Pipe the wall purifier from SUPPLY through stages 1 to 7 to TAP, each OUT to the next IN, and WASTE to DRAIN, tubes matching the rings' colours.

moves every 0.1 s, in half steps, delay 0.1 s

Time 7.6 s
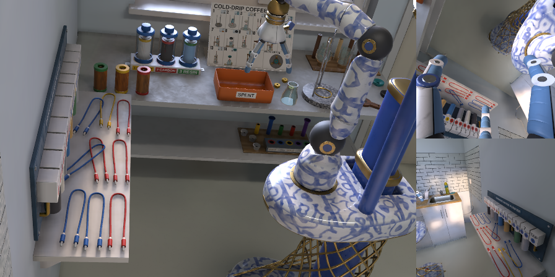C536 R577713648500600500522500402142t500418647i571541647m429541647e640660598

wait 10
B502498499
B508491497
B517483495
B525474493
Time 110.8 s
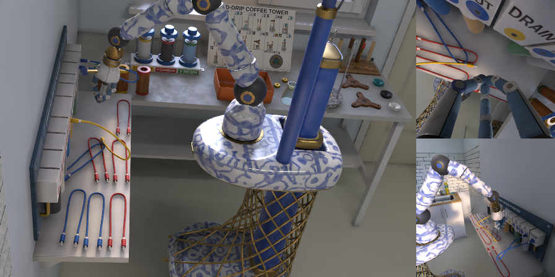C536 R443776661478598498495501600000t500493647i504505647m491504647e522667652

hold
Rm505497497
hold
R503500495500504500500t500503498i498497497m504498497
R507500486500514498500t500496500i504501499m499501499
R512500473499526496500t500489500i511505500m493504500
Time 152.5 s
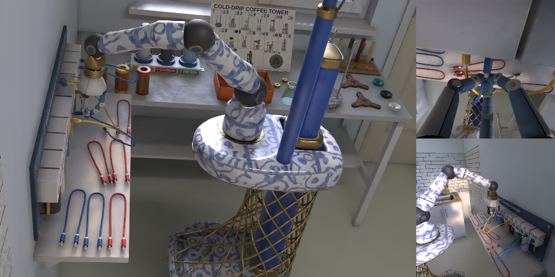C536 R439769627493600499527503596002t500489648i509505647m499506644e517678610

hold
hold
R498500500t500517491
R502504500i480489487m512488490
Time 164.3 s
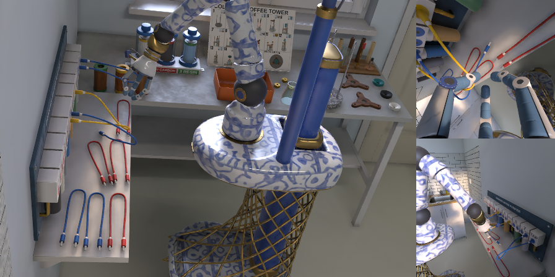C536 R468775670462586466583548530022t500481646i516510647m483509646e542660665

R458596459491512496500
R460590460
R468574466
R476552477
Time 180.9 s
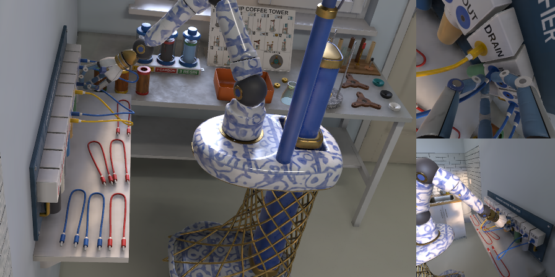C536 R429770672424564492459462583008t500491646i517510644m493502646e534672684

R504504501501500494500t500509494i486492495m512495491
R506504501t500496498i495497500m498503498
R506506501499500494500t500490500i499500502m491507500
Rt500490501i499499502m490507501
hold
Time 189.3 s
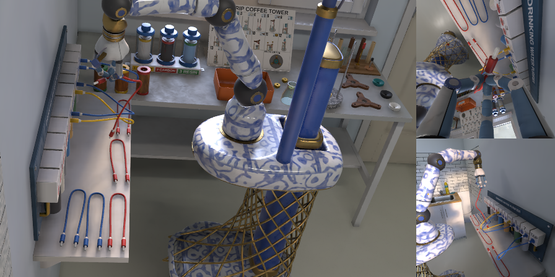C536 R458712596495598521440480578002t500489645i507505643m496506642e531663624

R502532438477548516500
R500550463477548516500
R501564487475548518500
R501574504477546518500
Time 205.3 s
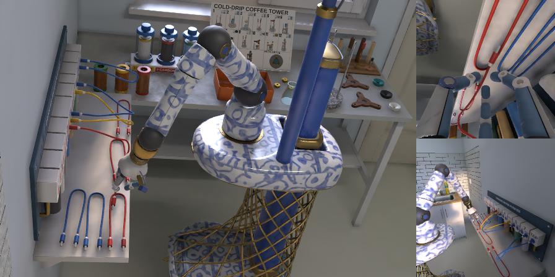C536 R474801579469593518405468503022t500481646i516509646m483510646e529676598

R495508503498494500500
R491516506496488501500
R490522509496484501500
R488524509495484503500
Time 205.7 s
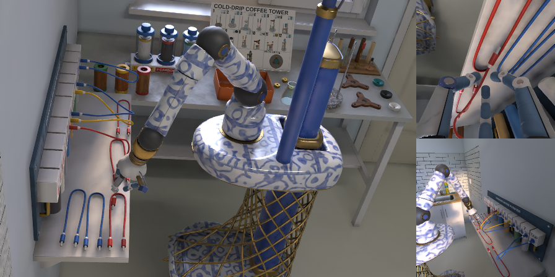C536 R473804580468594514405468498022t500481646i516509646m483510646e528676598

R487524507497488503500
R491522504498494500500
R493520504498496500500
R495514503t500502500i498499500m502499500
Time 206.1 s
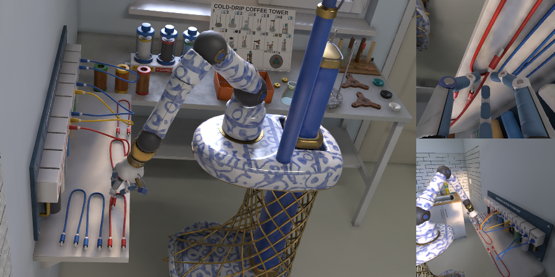C536 R471808581466594510406467492022t500481646i516509646m483510646e527679596

R496510501t500502499i497498499m503498499
R496508499t500508497i489494495m511494495
R498504500t500501500i499499500m501499500
Rt500506498i492496496m508495496
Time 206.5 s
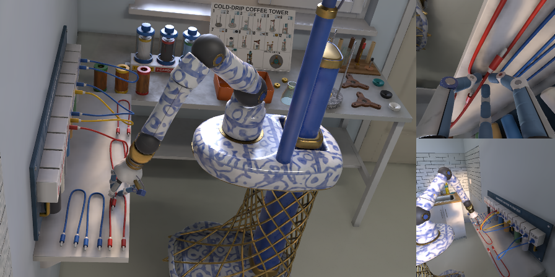C536 R470811581466593509406466491015t500484645i512507645m487508645e526681595

Rt500498502i504502503m497502503
R500500500t500502499i498499499m502499499
Rt500508496i490494494m510494494
Rt500516491i480489487m519489487
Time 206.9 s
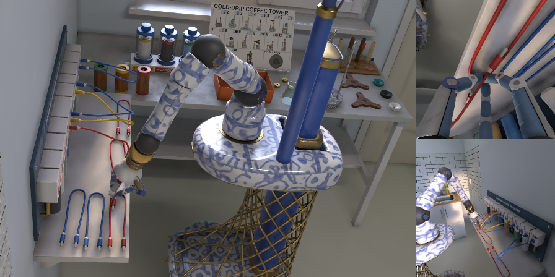C536 R470811581466593509406466491009t500486645i510506645m489506645e526681595

Rt500516492i481489487m519489487
hold
Rt500515492m513490490
Rm514490490
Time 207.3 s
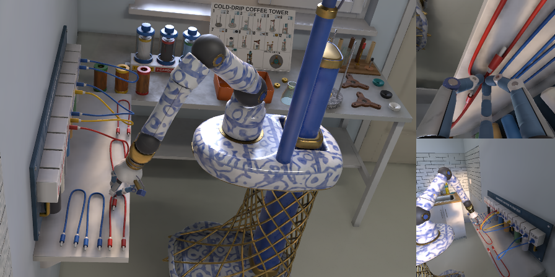C536 R470811581466593509406466491001t500488645i506505643m496505642e526681595

hold
hold
R506484499t500515492
R514468497500504500500
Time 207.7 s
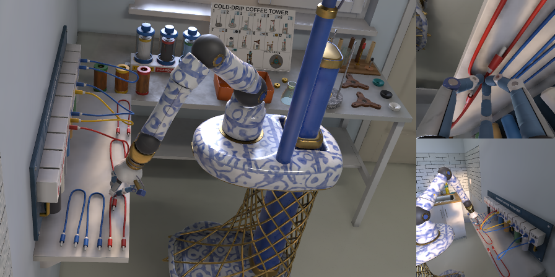C536 R470811581466593509406466491001t500488645i506505643m496505642e526681595

R519452495496516499500i483489488
R519446495489530498500
R519444495485542499500t500516491
R519446495484548500500
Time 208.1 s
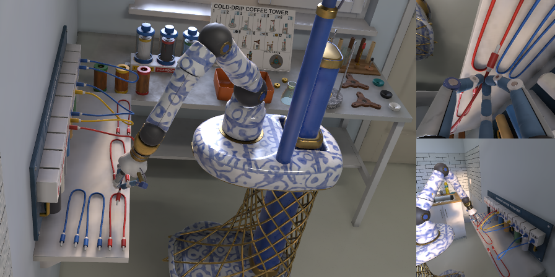C536 R473801580467594509406466508001t500488645i506504643m496505642e530674600

R518448496484550500500
R514452499483550498500
R501456506481550498500
R489462515482550500500
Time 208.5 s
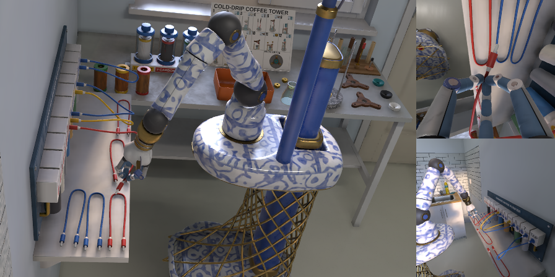C536 R477790580471595509416470545001t500488645i506504643m496505642e535668606

R477468524484550500500
R468472532483550498500
R463474535483550498500
R463474535484550500500
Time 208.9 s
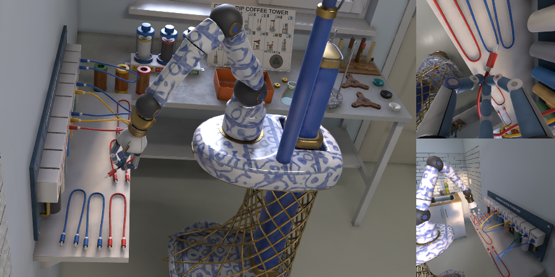C536 R472783585475597506439479576001t500488645i506504643m496505642e536664611

R465476533484550500500
R463474533482550500500
R463474535482550500500
R465474535484548500500e489496525
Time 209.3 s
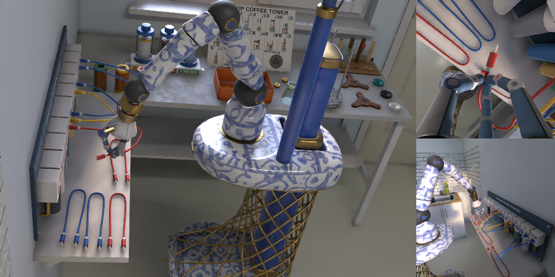C536 R464778592477597503471491595001t500488645i506504643m496505642e534663616

R464476531484548500500
R461480527485544499500
R463488517488534501500
R466494506492524502500
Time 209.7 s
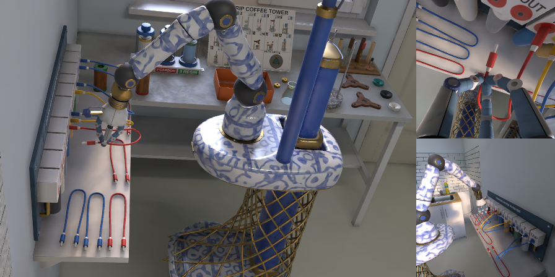C536 R456773598478598499505502600001t500488645i506504643m496505642e532663620

R475498500496514501500
R483498498498508499500
R489498498498506500500
R494500499
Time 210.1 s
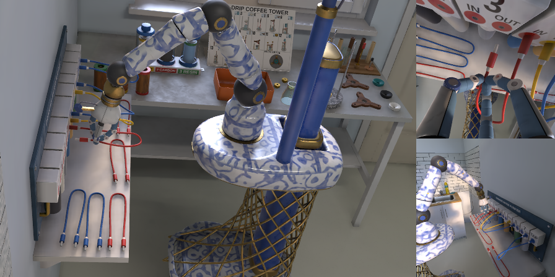C536 R451773598478598498515505599001t500488645i506504643m496505642e529665620

hold
hold
hold
R498492499500498502500
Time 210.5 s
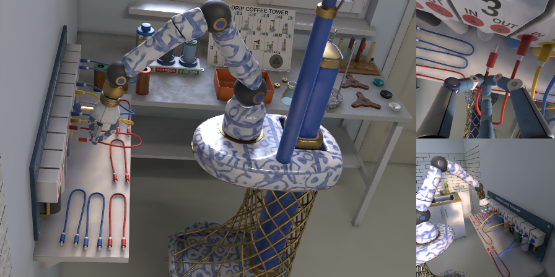C536 R450773598477597498516505599001t500488645i506504643m496505642e528665620

R495484495501498504500
R493482496501498504500
R491486496501498504500
R491490496501498506500
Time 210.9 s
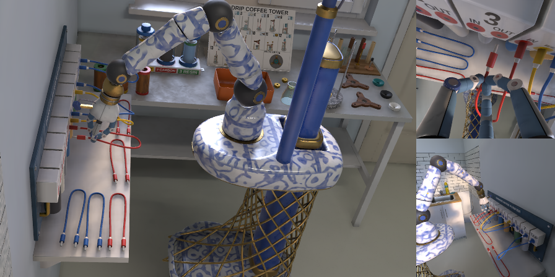C536 R449770597475597498514505599001t500488645i506504643m496505642e529665620

R491492498501498506500
R491496498
R491498498
R492500500
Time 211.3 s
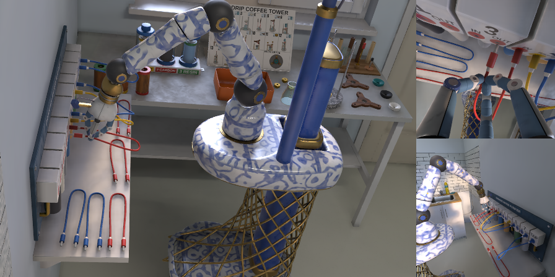C536 R447769597472596499513505599001t500488645i506504643m496505642e530665619

R492500500
R494500499
R494500499
hold
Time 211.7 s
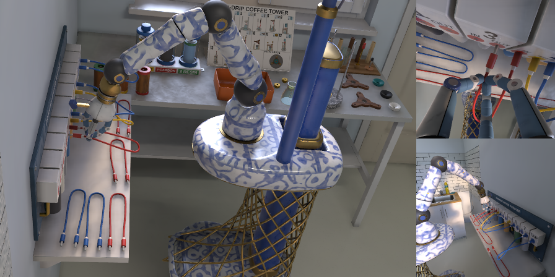C536 R446769597473596499513505599001t500488645i506504643m496505642e529665619

hold
R500498502
R506500501m514489489
R508504500
R506506501
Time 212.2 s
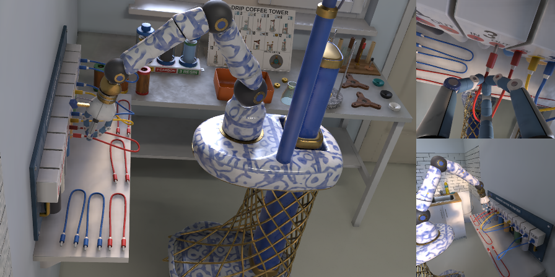C536 R446769597472596499513505599001t500488645i506504643m496505642e529665619

R502504500
R496502501
R494500499
R494500499
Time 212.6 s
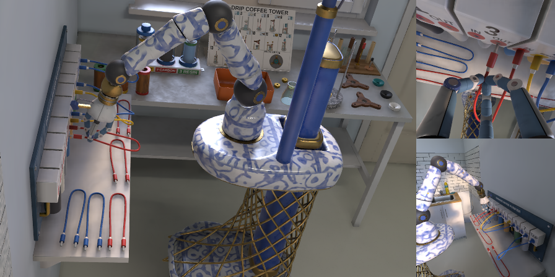C536 R446770597472596499513505599001t500488645i506504643m496505642e529665619

R494500499
R494500499
hold
R496500501
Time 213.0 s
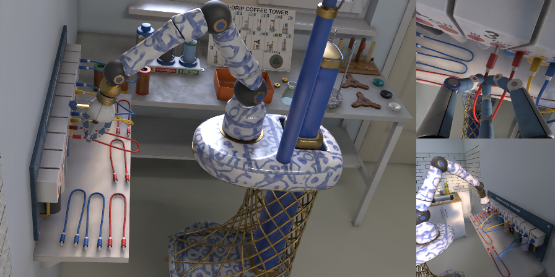C536 R446770597473596499513505599001t500488645i506504643m496505642e528666619

hold
hold
R502500501
R507500503
R508496500
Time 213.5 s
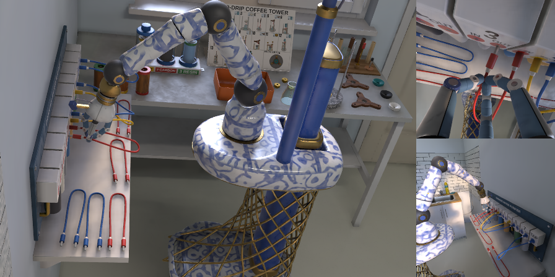C536 R446770597472596499513505599001t500488645i506504643m496505642e528666619

R506494499
R501494498
R498498499
R494500499
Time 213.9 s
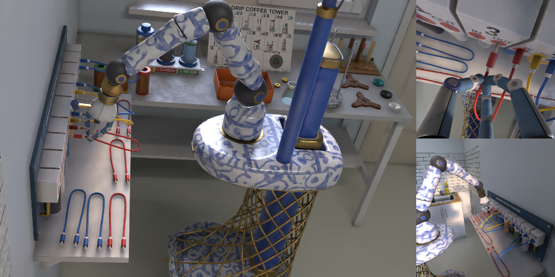C536 R447769597472596499513505599001t500488645i506504643m496505642e529665619

R492500500
R492498500
hold
R498500500
